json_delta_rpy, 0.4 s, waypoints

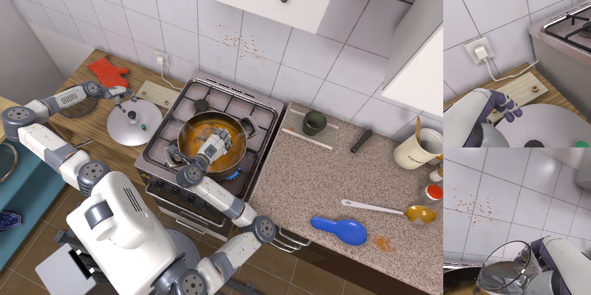R 492 112 359, 55 41 -73, 82 -12 56, 59, tips 17 11 125, 20 85 125, 4 86 125, -13 87 121, -27 82 109. L 390 614 144, 9 -33 -94, -96 -27 0, 60, tips 15 -9 124, 24 -84 125, 6 -85 125, -10 -40 66, -21 -39 59. Base. Camera 116 -257 1326, 34 29 -89, 72 -69 5

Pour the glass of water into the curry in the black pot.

{"right": {"position": {"x": -1.6, "y": 2.0, "z": -4.2}, "rotation": {"roll": -6.0, "pitch": -3.2, "yaw": 0.2}, "grip": 0.46, "thumb": {"thumb_x": -0.9, "thumb_y": 37.0, "thumb_z": -10.0}, "index": {"index_x": 0.3, "index_y": -16.7, "index_z": -1.5}, "middle": {"middle_x": 0.3, "middle_y": -13.5, "middle_z": -1.4}, "ring": {"ring_x": 0.7, "ring_y": -4.2, "ring_z": -0.4}, "little": {"little_x": 0.0, "little_y": -0.7, "little_z": 0.0}}, "left": {"position": {"x": -0.4, "y": 0.0, "z": 0.2}, "grip": 0.63, "thumb": {"thumb_x": 0.1, "thumb_y": 0.3, "thumb_z": 0.0}, "index": {"index_x": 0.0, "index_y": -0.3, "index_z": -0.4}, "middle": {"middle_x": 0.0, "middle_y": 0.5, "middle_z": 0.0}, "ring": {"ring_x": -0.8, "ring_y": -0.1, "ring_z": 0.3}, "little": {"little_x": 0.3, "little_y": 0.0, "little_z": 0.0}}, "base": {"forward": -0.1, "left": 0.1, "turn_left": 0.0}}
